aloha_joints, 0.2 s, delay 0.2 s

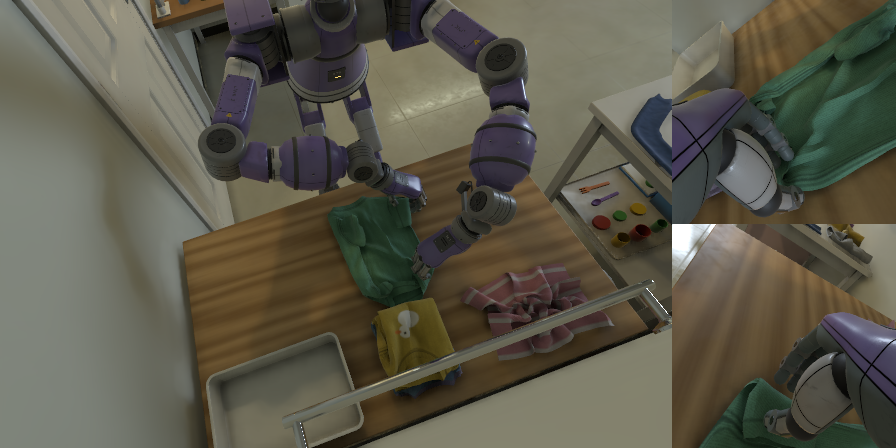R joints 119 28 -103 109 75 -41 10, 447 63 39, 0 0 -100, 24 97 -1, 28, tips 15 26 124, 21 68 125, 4 68 125, -13 68 122. L joints 125 22 -118 58 -35 49 110, 628 63 37, 0 0 -100, -15 99 0, 28, tips 15 -25 125, 21 -68 125, 4 -68 126, -13 -68 122. Torso joints 329. Base. Camera 943 -155 872, -50 3 -86, 25 96 -11
[2.188, 0.387, -2.066, 1.009, -0.618, 0.853, 1.922, 0.29, 0.015, -0.025, 0.125, 0.021, -0.068, 0.125, 0.004, -0.068, 0.126, -0.013, -0.068, 0.122, 2.069, 0.490, -1.801, 1.900, 1.313, -0.707, 0.169, 0.29, 0.015, 0.026, 0.124, 0.021, 0.068, 0.125, 0.004, 0.068, 0.125, -0.013, 0.068, 0.122, 0.329, 0.000, 0.000, 0.000]

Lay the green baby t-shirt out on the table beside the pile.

[2.164, 0.388, -2.063, 1.012, -0.622, 0.829, 1.909, 0.29, 0.015, -0.025, 0.125, 0.021, -0.068, 0.125, 0.004, -0.068, 0.126, -0.013, -0.068, 0.122, 2.038, 0.477, -1.811, 1.882, 1.277, -0.692, 0.177, 0.29, 0.015, 0.025, 0.125, 0.021, 0.067, 0.125, 0.004, 0.068, 0.125, -0.013, 0.068, 0.122, 0.329, 0.000, 0.000, 0.000]
